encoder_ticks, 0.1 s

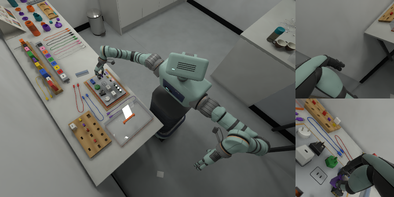R joints -1 53 49 118 103 -114 37, 379 -519 107, 1 0 -100, 100 -3 1, 6, tips 13 30 104, 20 48 105, 6 49 105. L joints -13 93 73 128 139 -117 78, 351 370 306, 0 0 -100, -100 0 0, 81, tips 13 10 103, 18 -89 104, 3 -90 105. Torso joints 166. Base. Camera 596 173 1019, -34 -28 -90, -72 69 6
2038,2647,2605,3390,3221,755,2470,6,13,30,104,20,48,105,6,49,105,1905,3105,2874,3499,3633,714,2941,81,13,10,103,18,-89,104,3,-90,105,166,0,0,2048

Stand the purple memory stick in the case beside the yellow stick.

1995,2602,2681,3357,3244,738,2377,0,16,41,100,18,41,103,5,44,103,1905,3106,2874,3498,3633,714,2941,81,13,10,103,18,-89,104,3,-90,105,165,0,0,2048
